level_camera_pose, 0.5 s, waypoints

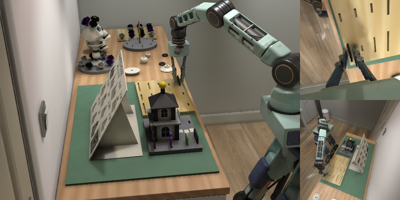R 110 861 2037, -1 100 1, -99 -1 -13, 22. Base. Camera 918, -2 43 90, 100 4 0
R527715759499600501401499487022 B500500500

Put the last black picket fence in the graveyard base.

R527716759499600501401499487000
